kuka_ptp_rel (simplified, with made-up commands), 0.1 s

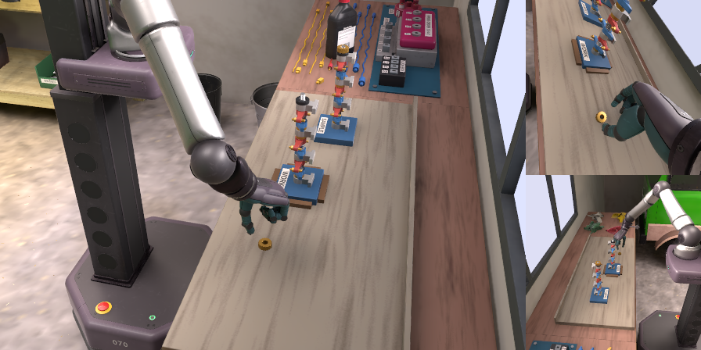R joints 63 62 15 76 28 56 -121, 448 -342 90, -1 1 -100, 66 76 0, 24, tips 16 19 125, 15 74 125, 6 43 75, -9 40 66, -21 39 60. Torso joints 704. Base. Camera 662 -1207 864, -19 78 -59, 97 24 0

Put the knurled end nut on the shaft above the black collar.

PTP_REL {A1 0.25, A2 0.80, A3 0.17, A4 -0.68, A5 -0.21, A6 0.68, A7 -0.63}
